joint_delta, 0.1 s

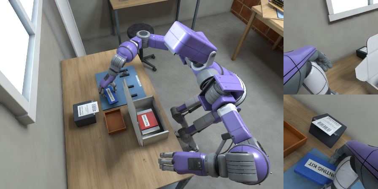R joints 125 35 -84 89 -109 64 -136, 642 -70 44, -4 11 -99, 96 28 -1, 51, tips 15 13 125, 21 79 126, 4 80 126, -13 79 122. L joints 143 89 -58 79 112 -92 -1, 428 480 298, 19 -40 -90, -96 11 -26, 66, tips 15 -7 125, 21 -87 125, 4 -87 125, -12 -88 122. Torso joints 287. Base. Camera 569 675 938, -11 -61 -79, -98 20 -2

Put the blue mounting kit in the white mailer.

R522496513493521524489486t500516498i500491499m500496499r500498500 Lt500500499i500500500m500500500r500499500
